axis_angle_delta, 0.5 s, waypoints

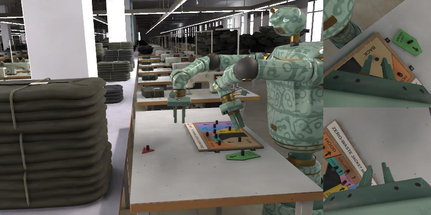R 598 -89 88, 3 13 -99, 95 -30 -1, 28. L 336 33 79, -29 39 -88, 81 59 -1, 28. Base. Camera 811 1332 491, -9 -97 -23, -99 10 -3

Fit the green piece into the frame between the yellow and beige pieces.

right position: 0.0 0.0 0.0
left position: 0.0 0.0 0.0; rotation: -0.02 -1.00 -0.07 0.3
base: -0.8 7.7 -15.1
